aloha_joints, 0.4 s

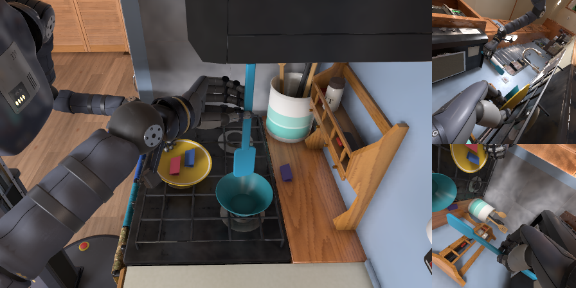R joints 72 60 -62 115 79 -30 -82, 603 -141 377, 96 19 -21, -22 96 -15, 2, tips 15 37 125, 21 54 125, 4 54 125, -12 52 121, -27 50 109. L joints -23 17 -1 114 106 -43 -99, 402 107 66, 57 -57 -59, -30 52 -80, 0, tips 17 -41 123, 20 -55 125, 4 -54 125, -12 -54 120, -28 -50 109. Torso joints 827. Camera 545 -605 711, 1 75 -66, 100 -2 0
[-0.407, 0.288, -0.019, 1.986, 1.853, -0.750, -1.723, 0.00, 0.017, -0.041, 0.123, 0.020, -0.055, 0.125, 0.004, -0.054, 0.125, -0.012, -0.054, 0.120, -0.028, -0.050, 0.109, 1.252, 1.046, -1.089, 2.013, 1.383, -0.518, -1.434, 0.02, 0.015, 0.037, 0.125, 0.021, 0.054, 0.125, 0.004, 0.054, 0.125, -0.012, 0.052, 0.121, -0.027, 0.050, 0.109, 0.827]

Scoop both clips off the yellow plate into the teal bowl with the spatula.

[-0.370, 0.224, 0.042, 1.917, 2.026, -0.935, -1.954, 0.00, 0.014, -0.060, 0.115, 0.020, -0.041, 0.119, 0.005, -0.044, 0.120, -0.012, -0.053, 0.120, -0.027, -0.051, 0.109, 1.252, 1.046, -1.089, 2.014, 1.382, -0.519, -1.433, 0.00, 0.014, 0.071, 0.108, 0.019, 0.033, 0.115, 0.005, 0.047, 0.122, -0.012, 0.049, 0.120, -0.027, 0.050, 0.109, 0.827]
